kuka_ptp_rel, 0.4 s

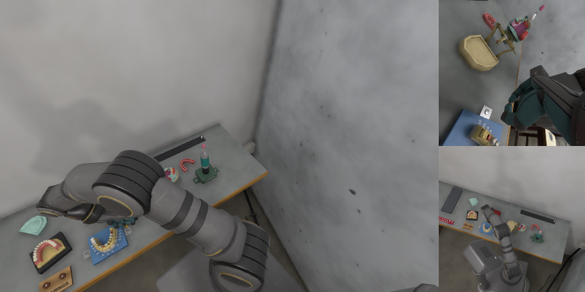R joints -33 42 5 88 -13 88 152, 368 186 52, -16 7 -98, -39 -92 0, 1, tips 15 27 90, 16 45 92, 5 36 56. Torso joints 537. Base. Head -39 48. Camera 1 110 688, 52 -43 -74, -63 -78 0

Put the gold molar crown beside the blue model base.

PTP_REL {A1 -1.65, A2 -0.76, A3 -2.49, A4 9.03, A5 -3.84, A6 -9.80, A7 5.71}
GRIP(0.5)
